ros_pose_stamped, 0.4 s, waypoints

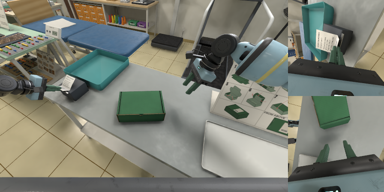R 550 -200 181, 0 34 -94, 100 1 0, 45. L 622 478 102, 63 -35 -69, -60 34 -72, 0. Base. Head 0 49. Camera 170 0 555, 66 0 -75, 0 -100 0
right_pose: {position: {x: 0.5498, y: -0.1996, z: 0.1814}, orientation: {x: -0.691, y: -0.701, z: -0.123, w: 0.124}}
right_gripper: {position: 0.0455}
left_pose: {position: {x: 0.6215, y: 0.4779, z: 0.1016}, orientation: {x: -0.465, y: 0.794, z: -0.336, w: 0.200}}
left_gripper: {position: 0.0001}
base: {forward: 0.0000, left: 0.0000, turn_left: 0.000}
head: {pan: 0.002, tilt: 0.852}

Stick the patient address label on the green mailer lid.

right_pose: {position: {x: 0.5499, y: -0.1993, z: 0.1818}, orientation: {x: -0.691, y: -0.701, z: -0.123, w: 0.124}}
left_pose: {position: {x: 0.6224, y: 0.4747, z: 0.1690}, orientation: {x: -0.466, y: 0.797, z: -0.330, w: 0.198}}
left_gripper: {position: 0.0003}
base: {forward: 0.0000, left: 0.0001, turn_left: 0.000}
head: {pan: -0.001, tilt: 0.851}
